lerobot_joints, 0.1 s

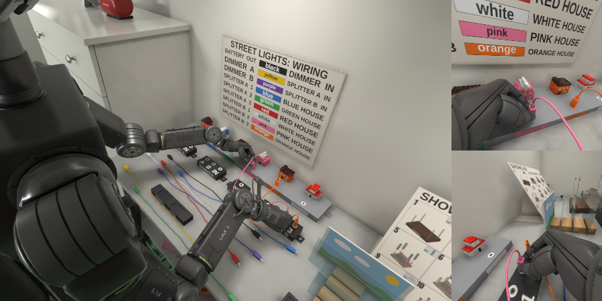R joints 9 4 -24 91 -42 -65 125, 573 -159 53, 72 19 -66, 25 -97 -1, 0, tips 12 30 105, 14 47 106, 6 38 53, -8 36 47, -19 35 43. L joints 30 15 -24 63 56 -37 22, 642 99 50, 10 -73 -68, -99 -15 1, 0, tips 13 -32 104, 13 -50 105, 6 -38 53, -9 -36 47, -19 -35 43. Torso joints 751. Base. Camera 101 -437 701, 48 63 -62, 82 -57 5
{"right_j1.pos": 8.9, "right_j2.pos": 3.6, "right_j3.pos": -24.0, "right_j4.pos": 91.0, "right_j5.pos": -42.4, "right_j6.pos": -65.4, "right_j7.pos": 125.1, "right_grip.pos": 0, "right_thumb_x.pos": 12.4, "right_thumb_y.pos": 29.7, "right_thumb_z.pos": 104.6, "right_index_x.pos": 13.8, "right_index_y.pos": 47.5, "right_index_z.pos": 105.7, "right_middle_x.pos": 5.6, "right_middle_y.pos": 37.9, "right_middle_z.pos": 53.4, "right_ring_x.pos": -8.1, "right_ring_y.pos": 36.2, "right_ring_z.pos": 47.3, "right_little_x.pos": -18.6, "right_little_y.pos": 35.2, "right_little_z.pos": 43.1, "left_j1.pos": 29.8, "left_j2.pos": 14.9, "left_j3.pos": -24.2, "left_j4.pos": 63.2, "left_j5.pos": 56.2, "left_j6.pos": -36.5, "left_j7.pos": 22.3, "left_grip.pos": 0, "left_thumb_x.pos": 13.0, "left_thumb_y.pos": -31.7, "left_thumb_z.pos": 104.1, "left_index_x.pos": 13.2, "left_index_y.pos": -49.7, "left_index_z.pos": 104.9, "left_middle_x.pos": 5.9, "left_middle_y.pos": -37.7, "left_middle_z.pos": 53.1, "left_ring_x.pos": -8.8, "left_ring_y.pos": -36.1, "left_ring_z.pos": 47.3, "left_little_x.pos": -18.7, "left_little_y.pos": -35.1, "left_little_z.pos": 43.2, "t1.pos": 751.2, "forward.pos": 0.0, "left.pos": 0.0, "turn_left.pos": 0.0}

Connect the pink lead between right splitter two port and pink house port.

{"right_j1.pos": 9.3, "right_j2.pos": 4.1, "right_j3.pos": -24.7, "right_j4.pos": 89.4, "right_j5.pos": -42.3, "right_j6.pos": -65.0, "right_j7.pos": 126.5, "right_grip.pos": 0, "right_thumb_x.pos": 17.1, "right_thumb_y.pos": 61.8, "right_thumb_z.pos": 87.8, "right_index_x.pos": 20.2, "right_index_y.pos": 16.5, "right_index_z.pos": 86.9, "right_middle_x.pos": 5.6, "right_middle_y.pos": 37.9, "right_middle_z.pos": 52.3, "right_ring_x.pos": -8.2, "right_ring_y.pos": 36.0, "right_ring_z.pos": 47.6, "right_little_x.pos": -18.5, "right_little_y.pos": 35.1, "right_little_z.pos": 42.4, "left_j1.pos": 30.1, "left_j2.pos": 14.3, "left_j3.pos": -24.4, "left_j4.pos": 61.3, "left_j5.pos": 57.2, "left_j6.pos": -35.8, "left_j7.pos": 20.7, "left_grip.pos": 0, "left_thumb_x.pos": 17.4, "left_thumb_y.pos": -61.2, "left_thumb_z.pos": 88.5, "left_index_x.pos": 19.5, "left_index_y.pos": -20.8, "left_index_z.pos": 89.0, "left_middle_x.pos": 5.8, "left_middle_y.pos": -38.2, "left_middle_z.pos": 52.5, "left_ring_x.pos": -8.8, "left_ring_y.pos": -36.7, "left_ring_z.pos": 46.6, "left_little_x.pos": -18.6, "left_little_y.pos": -35.1, "left_little_z.pos": 42.5, "t1.pos": 751.0, "forward.pos": -0.2, "left.pos": 0.1, "turn_left.pos": 0.0}
